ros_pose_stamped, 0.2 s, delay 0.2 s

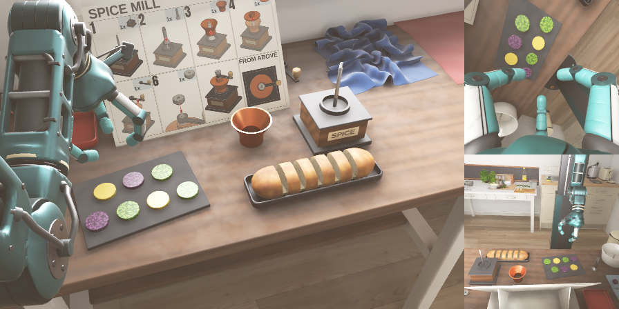R 449 -64 195, -6 -16 -99, -99 -15 9, 57, tips 0 -37 143, 32 18 143, -32 18 143. Base. Camera -111 -169 681, 71 -12 -70, -19 -98 -3
pose: {position: {x: 0.4493, y: -0.0639, z: 0.1955}, orientation: {x: 0.758, y: -0.647, z: 0.027, w: 0.080}}
gripper: {position: 0.0570}
thumb: {thumb_x: 0.0000, thumb_y: -0.0371, thumb_z: 0.1433}
index: {index_x: 0.0318, index_y: 0.0183, index_z: 0.1430}
middle: {middle_x: -0.0317, middle_y: 0.0183, middle_z: 0.1430}
base: {forward: 0.0000, left: 0.0000, turn_left: 0.000}

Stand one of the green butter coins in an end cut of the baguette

pose: {position: {x: 0.4495, y: -0.0639, z: 0.1489}, orientation: {x: 0.758, y: -0.647, z: 0.027, w: 0.080}}
gripper: {position: 0.0571}
thumb: {thumb_x: 0.0000, thumb_y: -0.0372, thumb_z: 0.1437}
index: {index_x: 0.0321, index_y: 0.0184, index_z: 0.1431}
middle: {middle_x: -0.0321, middle_y: 0.0184, middle_z: 0.1431}
base: {forward: 0.0001, left: 0.0000, turn_left: 0.000}
